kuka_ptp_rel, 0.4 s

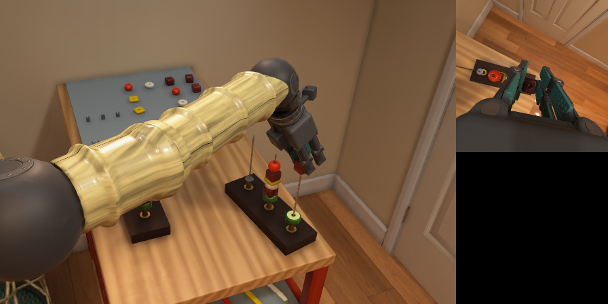R joints 125 66 54 105 87 56 31, 811 -432 228, 50 7 -86, 15 -99 0, 25. Torso joints 631. Base. Camera 305 -1060 803, 37 72 -59, 91 -42 5

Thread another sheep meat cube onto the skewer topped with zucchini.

PTP_REL {A1 -1.58, A2 0.08, A3 -1.01, A4 0.35, A5 -1.76, A6 -2.17, A7 1.01}
GRIP(22.0)
